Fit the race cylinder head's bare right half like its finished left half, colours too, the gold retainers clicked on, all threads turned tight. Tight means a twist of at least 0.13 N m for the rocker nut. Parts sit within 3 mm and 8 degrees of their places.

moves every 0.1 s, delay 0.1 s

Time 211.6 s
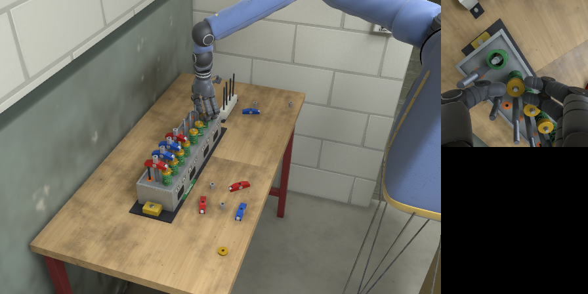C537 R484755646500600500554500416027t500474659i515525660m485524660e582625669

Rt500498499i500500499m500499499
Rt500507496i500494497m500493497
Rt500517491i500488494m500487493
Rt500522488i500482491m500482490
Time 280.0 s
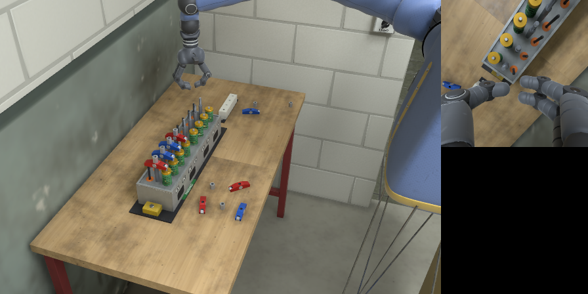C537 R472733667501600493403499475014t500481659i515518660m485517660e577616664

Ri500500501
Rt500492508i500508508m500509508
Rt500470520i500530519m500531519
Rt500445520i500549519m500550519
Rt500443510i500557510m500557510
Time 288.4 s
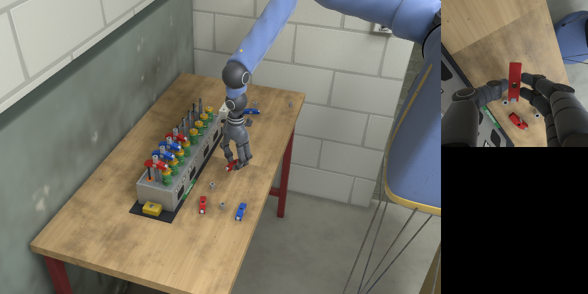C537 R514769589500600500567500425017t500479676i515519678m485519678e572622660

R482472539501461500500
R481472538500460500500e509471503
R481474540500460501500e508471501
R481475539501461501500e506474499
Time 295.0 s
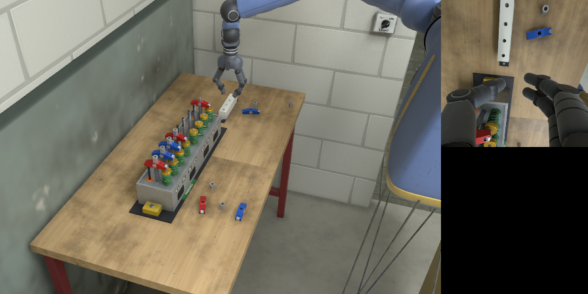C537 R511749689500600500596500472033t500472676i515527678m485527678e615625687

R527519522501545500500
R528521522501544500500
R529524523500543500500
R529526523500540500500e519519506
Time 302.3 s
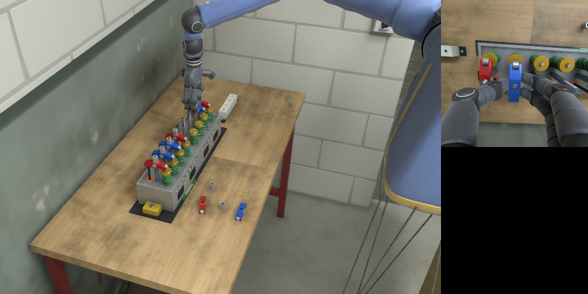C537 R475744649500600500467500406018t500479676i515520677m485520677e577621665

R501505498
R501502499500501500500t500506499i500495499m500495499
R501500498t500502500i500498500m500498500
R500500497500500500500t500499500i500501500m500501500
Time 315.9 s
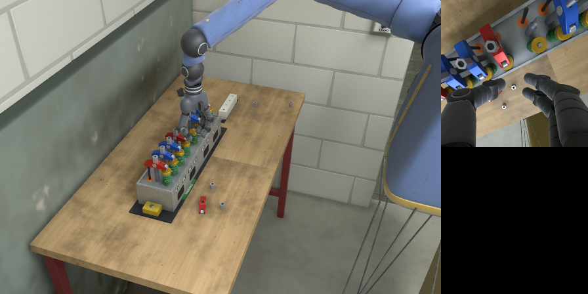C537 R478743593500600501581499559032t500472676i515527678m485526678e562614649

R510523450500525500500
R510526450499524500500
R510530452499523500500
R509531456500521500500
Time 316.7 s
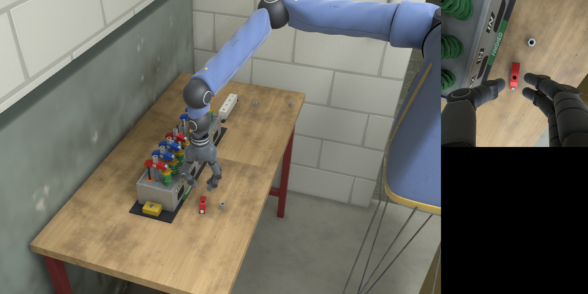C537 R484768557501600501600499502032t500472676i515527678m485526678e548640631

R502511496499503500500
hold
hold
hold
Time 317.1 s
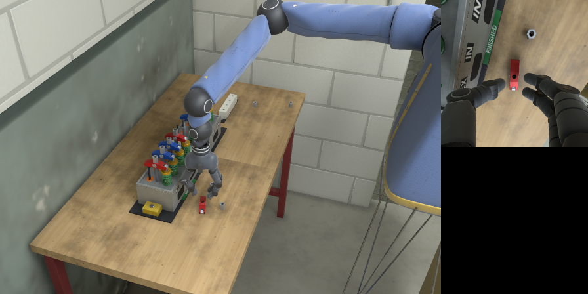C537 R484774554500600500600500496032t500472676i515527678m485526678e547644630

R501506498
R500515499501499501500
R501522499
R500523499
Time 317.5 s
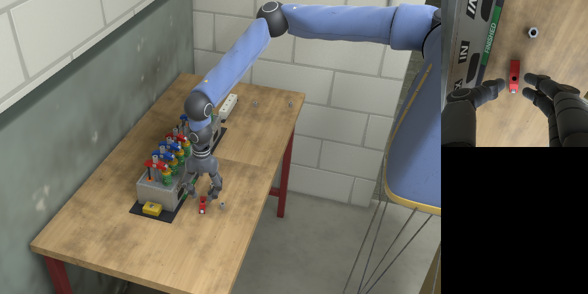C537 R484779554500600500600500497032t500472676i515527678m485526678e547646629

R500519499
R501512499500499500500
R501505499
hold
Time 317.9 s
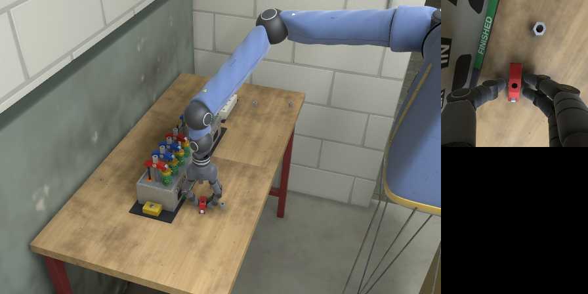C537 R484787554500600500600500497032t500472676i515527678m485526678e547652627

R501499499
Rt500508500i500492500m500492500
Rt500511500i500488500m500489500
Rt500511500m500489500
Rt500502499i500499499m500499499
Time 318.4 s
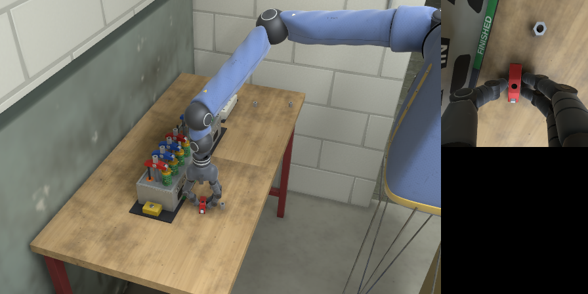C537 R484787554500600500600500497021t500478676i515521678m485521678e547652627

Rt500504497i500498498m500498498
Rt500508496i500495497m500495497
hold
Rt500508497i500493498m500493498
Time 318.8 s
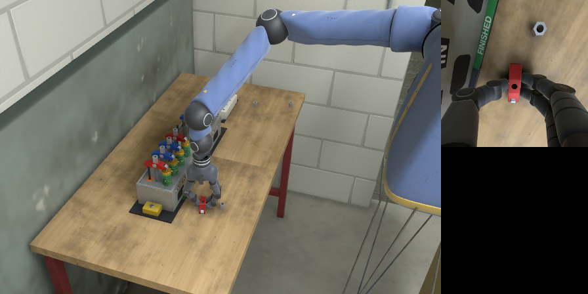C537 R484787554500600500600500497018t500479676i515520678m485520678e547652627

hold
hold
R501488499
R500476500500498500500
R499462504500493500500
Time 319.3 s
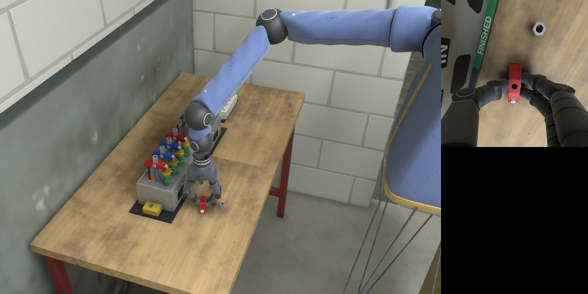C537 R484785554500600500600500497017t500480676i515520678m485520678e547651627

R498453508500488500500e501465510
R495448516500484500500e504458513
R494449522500481500500
R492452528500479500500
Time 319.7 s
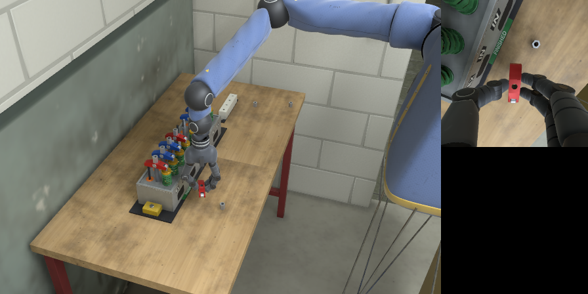C537 R483767558499600500599501513017t500480676i515520678m485520678e549637633

R490457533500478499500
R489460535500477499500
R488463538500477500500
R488466540500476500500
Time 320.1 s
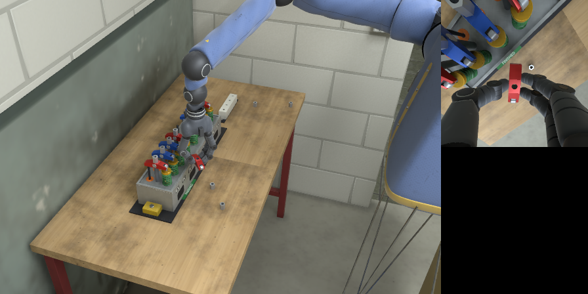C537 R479748572499600500589501545017t500480676i515520678m485519678e554621640

R488468542501476500500
R487472543501476500500
R486475546500477500500e510478507
R486479548500479500500
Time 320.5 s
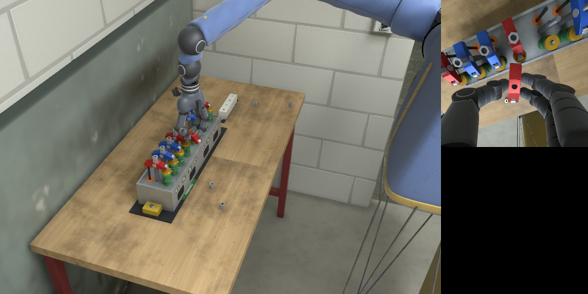C537 R474735591500600500568500574017t500480676i515520678m485520678e560609646

R486484548501480500500
R486494547501483500500
R487504543501486500500
R492512528501490501500
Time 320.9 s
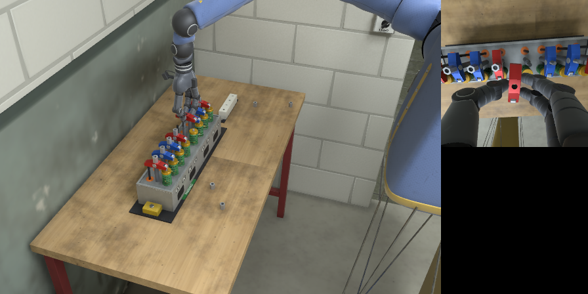C537 R468729613500600500543500590017t500480676i515520678m485520678e563602648

R496515513501493501500
R500510503
hold
hold
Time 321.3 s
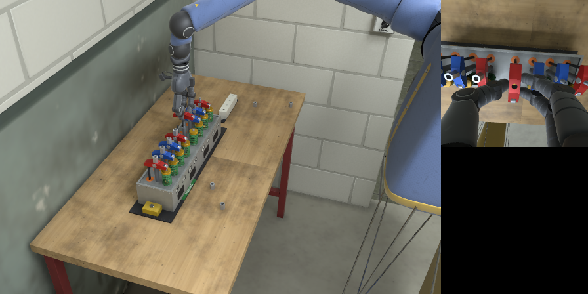C537 R465735622500600500532500595017t500480676i515520678m485520678e563605649

hold
R501501498
R501505498501500500500
R500506498
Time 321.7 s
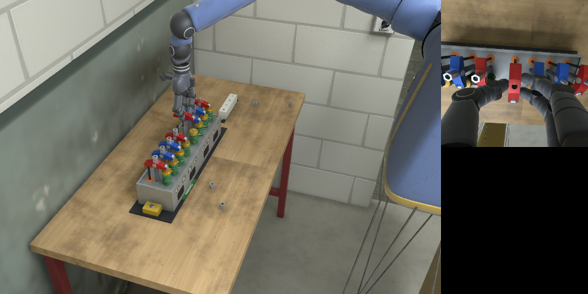C537 R465735622500600501533500595017t500480676i515520678m485520678e563605649

R500505498
R501504498
R502503498
hold
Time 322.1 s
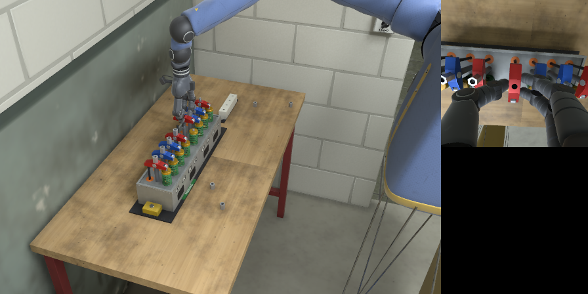C537 R465739621500600501533499595017t500480676i515520678m485520678e562607648

R501499499
hold
hold
R501502498
R501507498
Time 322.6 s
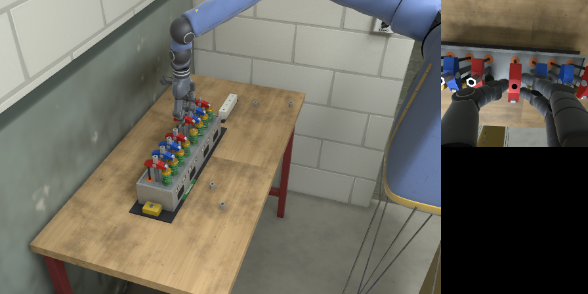C537 R465739621500600501533499595017t500480676i515520678m485520678e562608648

R501509499
R500508499
R500507499
R501507498
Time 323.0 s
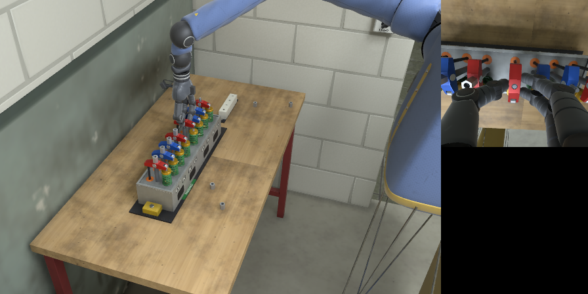C537 R465743621500600501533499595017t500480676i515520678m485520678e561610648

R501505498
R501503499t500505498i500495498m500495498
R500500498t500502500i500498500m500498500
Rt500499500i500501500m500501500
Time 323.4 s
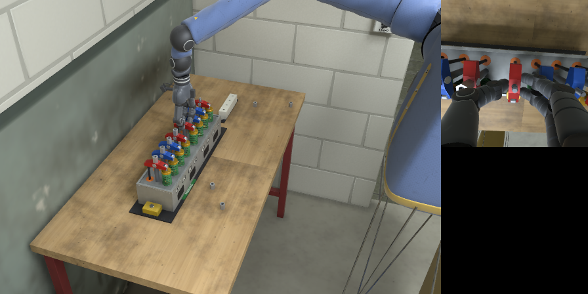C537 R465746621500600501533499595017t500479676i515520678m485519677e561612648

R501499497t500498500i500502500m500503500
Ri500502500
hold
Ri500501500
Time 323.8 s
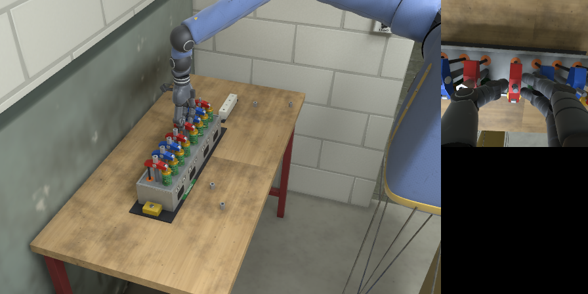C537 R465746621500600501533499595021t500478676i515522678m485522678e561612648

R501497499t500499500i500501500m500501500
R501488499
R502479497i500501500
R507471489t500499500i500501500m500501500
R514472479t500498500i500501500
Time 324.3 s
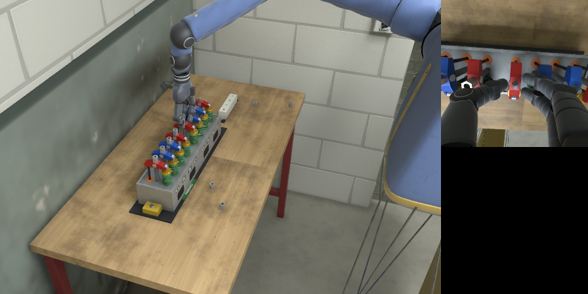C537 R465744621500600501533499595024t500476676i515523678m485523678e562610648

R521490469i500501500e501492499
R525510461t500499501
R526524459
R524529461m500501500
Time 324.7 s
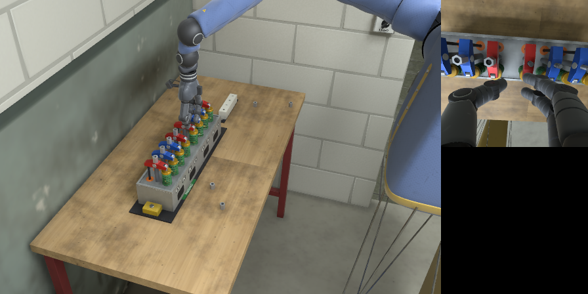C537 R473738609499600502533499595027t500474676i515524678m485524678e563605649

R524531463
R524533464499499500500
R523534465
R523536466
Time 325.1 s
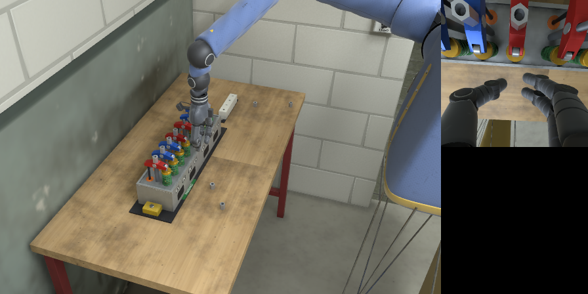C537 R482750595500600502532499595027t500474677i515524678m485524678e561614648

R520536470499500500500
R518537473
R512530482
R507520490
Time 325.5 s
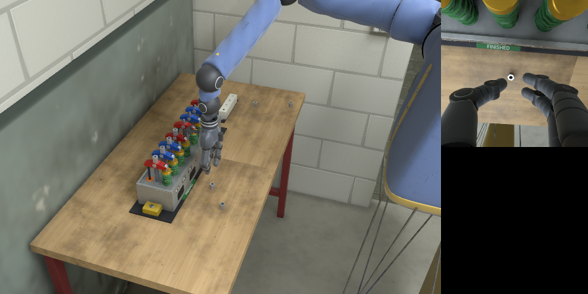C537 R491769580500600500532500595027t500474677i515524678m485525678e557625645

R503509495
R502502497
hold
hold
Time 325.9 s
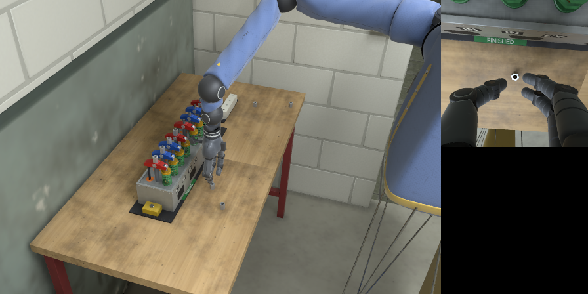C537 R493775577500600500532500595027t500474677i515524678m485525678e556630643

R500503499500495500500t500504500i500496500m500497501e497500496
R499507499500488500500t500503499i500498499m500499500
R499509498500482500500t500506498i500496499m500496499
R501511498500479500500t500501500i500499500m500499500
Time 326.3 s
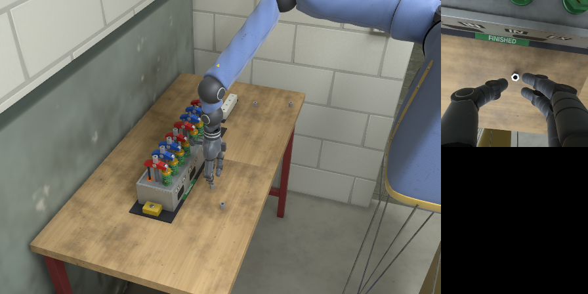C537 R493776577500600500524500597023t500477677i515522678m485523678e555629642

R500512499500482500500t500504499i500497499m500497499
R500515499500487500500t500499501i500500501m500499501
R501514499t500502500i500499500m500498500
R501510499500498500500t500502501i500498501m500498501
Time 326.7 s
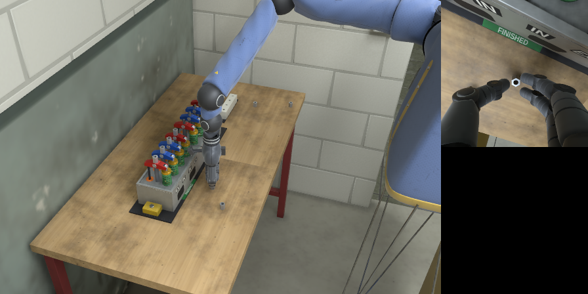C537 R493782577500600500499500600018t500480676i515520677m485521677e553631639

R501505499t500504500i500496500m500495500
Rt500504500i500496500
Rt500505500i500495500m500495500
Rt500504500i500495500m500495500
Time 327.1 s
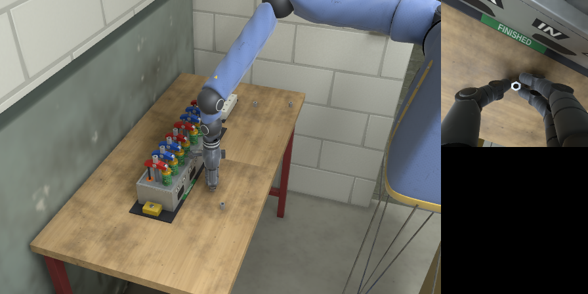C537 R493786577501600500495500600011t500483676i515517678m485517678e552633638

Rt500504500i500495500m500495500
Rt500499500i500495500m500499500
Ri500494500
Ri500494500
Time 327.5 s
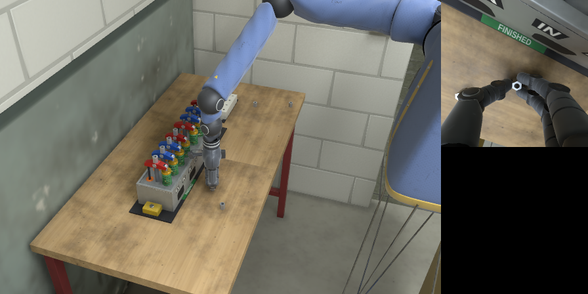C537 R493786577501600500496500600006t500486677i515514678m485514679e552633638

Rt500503499i500498499m500498499
Rt500507497i500498498m500495498
Rt500511496i500495497m500492497
Rt500511496i500493497m500492497
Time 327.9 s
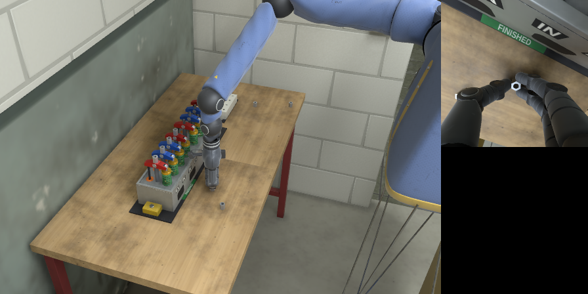C537 R493786577501600500496500600005t500485677i515511679m485514678e552633638

Rt500507498i500495498m500494498
Rt500506498
hold
hold
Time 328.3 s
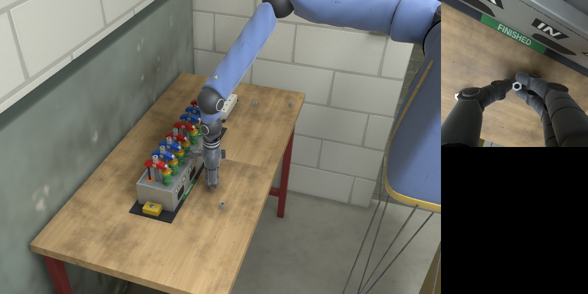C537 R493786577501600500496500600003t500486676i515511678m485513678e552633638

R500489499
R499477500500501500500
R496464506500503500500
R492456513500505500500
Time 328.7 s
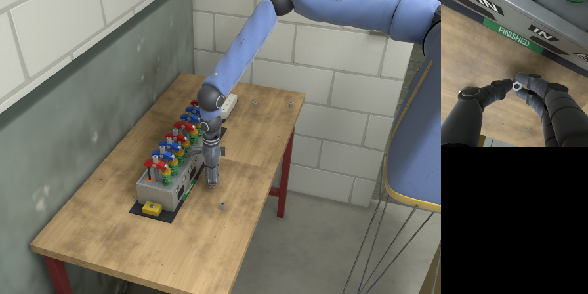C537 R492781577500600500496500600003t500486676i515511678m485513678e553630640

R486453520500507500500
R483455525500509500500t500507497i500494497m500493498
R481457528501509500500t500508496i500493497m500492497
R480459530501509499500t500507497m500493498
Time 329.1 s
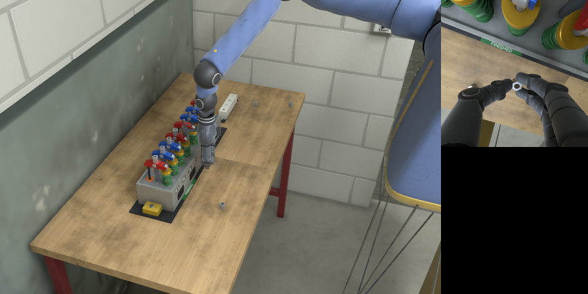C537 R487763586500600499507501600003t500486676i515511678m485513678e558618645

R478461530500510499500i500495498m500494498
R478463532500510500500t500506498m500495498
R478466533501509500500e504484502
R478468535501509500500e502485499
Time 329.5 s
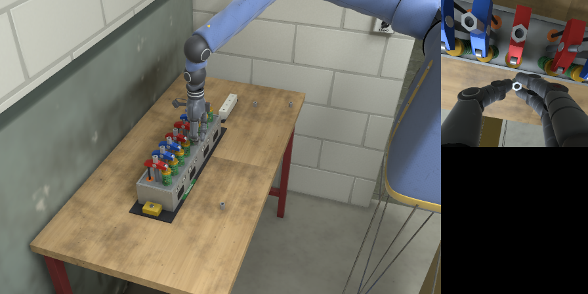C537 R478746600500600499521501598003t500486676i515511678m485513678e562610649

R476470534501508500500
R477476533501507500500
R482487525500504500500
R489498516500502500500
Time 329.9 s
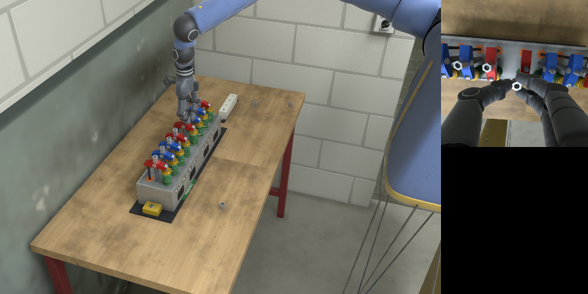C537 R468734616500600500533500594003t500486676i515511678m485513678e563604649

R495502507501501501500t500507497m500494498
R499500501t500506498
hold
hold
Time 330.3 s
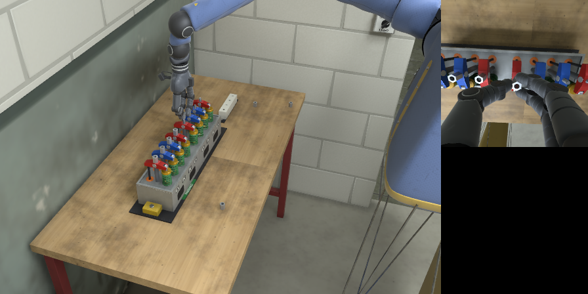C537 R464734621500600500535500594003t500486676i515511678m485513678e562604648

R502501498501500500500m500495498
R502505498
R501508498
R501508499
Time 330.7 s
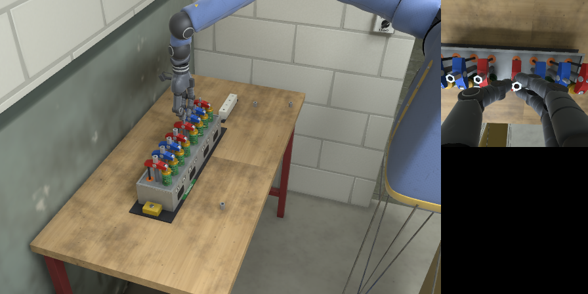C537 R465735620500600501535499594003t500486677i515511678m485513678e562605648

R501507499
R501506499
hold
hold
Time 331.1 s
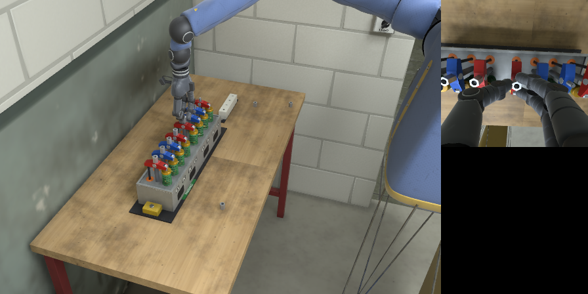C537 R465739621500600501535499594003t500486677i515511678m485513678e561607648

R500500499500523500500t500508497m500494498
R500500500500544500500
R500499500500551500500i500494498m500493498
R500499500500552500500t500509496m500492497
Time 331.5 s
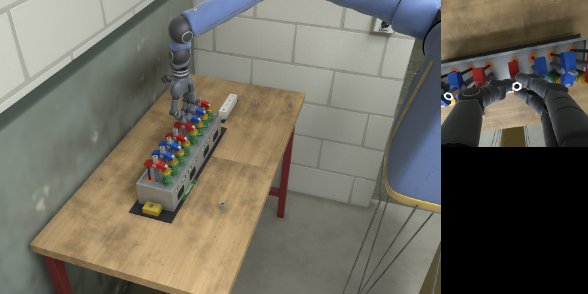C537 R465739621500600500562500578003t500486676i515511678m485513678e562611649

R500499500500551500500e500519502
R501499500500550500500
R501499500500544500500t500506497i500496498m500495498
R501497499500525500500t500501500i500499500m500499500e497505498
